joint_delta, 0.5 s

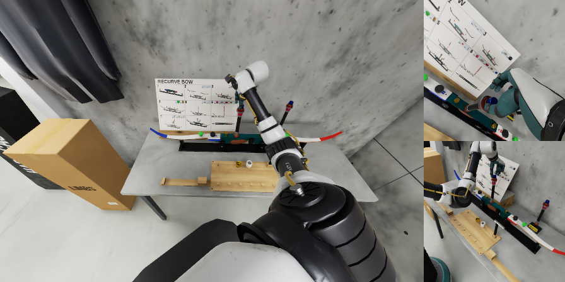R joints 34 46 91 28 -91 25, 514 -539 344, 0 0 -100, 86 -50 0, 36, tips 16 18 125, 24 70 125, 6 70 125, -10 40 66, -21 39 59. Torso joints 442. Base. Head -34 47. Camera 56 -50 756, 56 -38 -73, -57 -82 0

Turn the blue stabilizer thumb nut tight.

R420562593565503561491t500507499i500500500m500500500r500500500l500500500 B500500500
